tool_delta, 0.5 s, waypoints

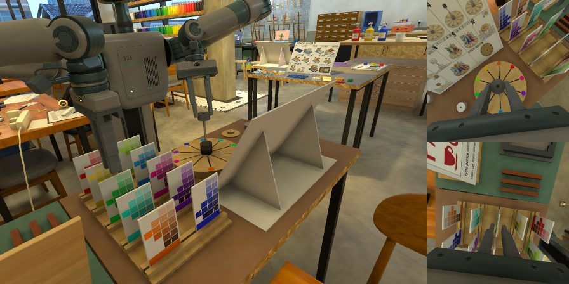R -240 263 468, 0 100 0, -71 -1 71, 21. L -48 257 773, 10 93 -36, -97 0 -26, 40. Base. Camera 431, -2 43 90, 100 6 0

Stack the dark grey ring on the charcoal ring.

R500500500 L489500526500500500460 B500500500
